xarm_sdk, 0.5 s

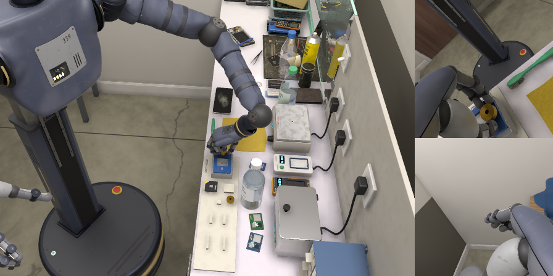R 460 -373 499, 76 36 -54, 45 -89 3, 96, tips 15 -12 123, 21 106 124, 4 106 125, -13 107 122, -28 104 102. L 443 272 59, 0 0 -100, 91 42 0, 24, tips 14 -27 124, 24 -65 125, 6 -67 125, -10 -43 56, -22 -42 51. Base. Camera 896 -499 1097, -38 56 -74, 83 56 1
right.set_servo_cartesian([460.2, -372.5, 499.4, 176.6, -57.4, 29.6])
right.set_gripper_position(850)
right.move_thumb(14.9, -12.0, 123.1)
right.move_index(21.1, 105.6, 124.2)
right.move_middle(3.9, 106.3, 125.3)
right.move_ring(-12.5, 106.7, 121.6)
right.move_little(-28.1, 104.4, 102.2)
left.set_servo_cartesian([443.4, 272.2, 59.4, -179.9, 0.0, 114.7])
left.set_gripper_position(211)
left.move_thumb(14.3, -27.4, 124.2)
left.move_index(24.2, -65.3, 124.9)
left.move_middle(5.7, -67.1, 124.8)
left.move_ring(-9.9, -42.9, 56.2)
left.move_little(-22.0, -42.0, 50.6)
base.move(0.0, 0.0, 0.0)

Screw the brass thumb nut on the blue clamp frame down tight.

right.set_servo_cartesian([459.7, -371.9, 499.6, 176.5, -57.3, 29.7])
left.set_servo_cartesian([442.3, 273.3, 59.3, -180.0, 0.1, 181.0])
left.set_gripper_position(227)
left.move_thumb(14.6, -27.1, 124.2)
left.move_index(24.2, -66.9, 124.9)
left.move_middle(5.7, -68.0, 124.8)
left.move_ring(-9.9, -40.8, 62.2)
left.move_little(-21.6, -40.3, 55.4)
base.move(0.1, 0.0, 0.0)
